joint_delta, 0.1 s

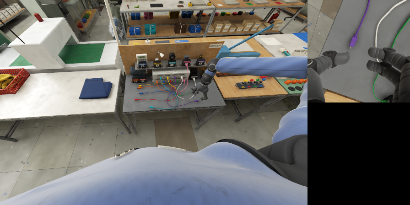R joints 81 59 -111 103 -66 -18 103, 662 -474 66, 4 -12 -99, 87 49 -2, 33, tips 0 -29 158, 15 27 160, -15 27 160. Torso joints 877. Base. Camera 124 -13 877, 52 -3 -85, -6 -100 0

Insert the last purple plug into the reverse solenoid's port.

R478495503506502487581500t500500500i500500500m500500500 T501 B500500500
